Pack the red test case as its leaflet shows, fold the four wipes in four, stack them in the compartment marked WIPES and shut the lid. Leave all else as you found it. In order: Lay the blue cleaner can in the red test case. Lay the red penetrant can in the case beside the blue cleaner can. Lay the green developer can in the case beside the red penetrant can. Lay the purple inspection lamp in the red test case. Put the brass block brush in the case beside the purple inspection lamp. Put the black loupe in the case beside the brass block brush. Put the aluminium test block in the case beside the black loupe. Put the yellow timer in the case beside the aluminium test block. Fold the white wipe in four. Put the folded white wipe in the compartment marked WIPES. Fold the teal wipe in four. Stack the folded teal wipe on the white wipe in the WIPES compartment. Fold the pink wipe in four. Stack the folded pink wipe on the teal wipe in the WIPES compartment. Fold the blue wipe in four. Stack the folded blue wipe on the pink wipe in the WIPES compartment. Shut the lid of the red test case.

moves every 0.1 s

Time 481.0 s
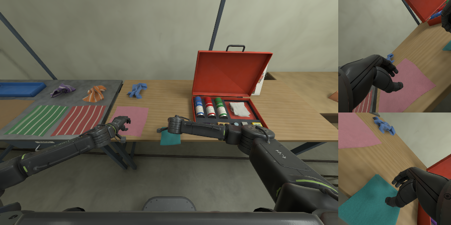C549 R502647344500600502493498600036t513515605i518564605m503564605r489564602l477566592e575591295 L441633340506594534484534408024t513479605i518442605m503443605r490442602l477440592e379581255 E500549

hold
R501499495503500500500t500497500i500503500m500503500r500503500l500503500
R501498489507500501500t500492500i500509500m500509500r500509500l500509500e505502497
R501497482513500501500t500491500i500509500m500509500r500509500l500509500e507505494
R500496477517501501500
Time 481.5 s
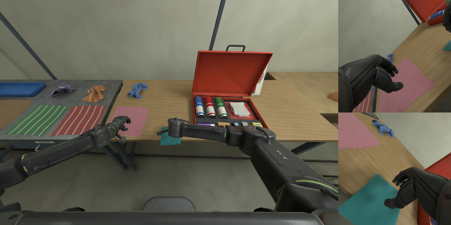C549 R502646342500600508493492599050t512508605i518571605m503571605r489571602l477574592e577592294 L441633340506594534484534408024t513479605i518442605m503443605r490442602l477440592e379581255 E500549

R498495474520500502500e506519484
R497495472521500502500m500501500e504547459
R499495472521501502500e501561440
R502497472522502501500e500558436
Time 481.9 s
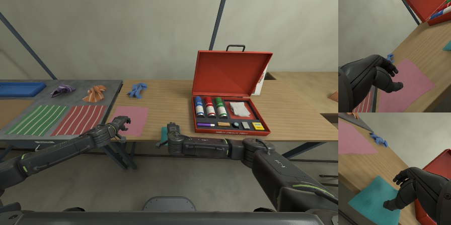C549 R501645335498596527493473596055t512505605i518573605m503573605r489573602l477575592e578604284 L441633340506594534483534408024t513479605i518442605m503443605r490442602l477440592e379581255 E500549

R504500473522502501500e499543443
R503503474523502501500e499532451
R502507474522501501500e499526455
R501511474522500501500e498522457
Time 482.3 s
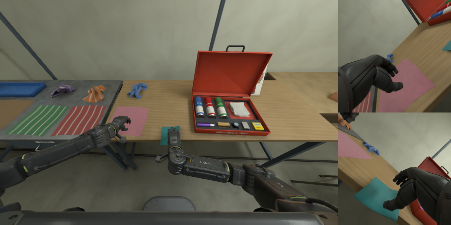C549 R501645327497585553496447585055t512505605i518573605m503573605r489574602l477575592e578616267 L440633341506594534483534408024t513479605i518442605m503443605r490442602l477440592e379581255 E500549

R500513474522500501500e496519459
R500514475522500501500e494517461
R500515478521500501500e492515464
R501517482520500501500e490513468
